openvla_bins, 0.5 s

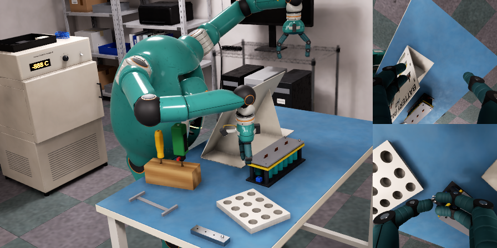R 202 122 1562, 10 89 45, -1 -45 89, 2, tips 0 -11 129, 12 9 131, -12 8 130. L 458 -301 2020, 7 93 35, 99 -2 -14, 100, tips 0 59 145, 12 -58 147, -12 -58 147. Base. Camera 793, -8 -93 -35

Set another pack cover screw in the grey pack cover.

151 114 176 127 107 121 3 128 128 128 128 128 128 128 128 128 128 128 128 128 128 128 203 128 128 128 128 128 128 128 128 128 128 128 128
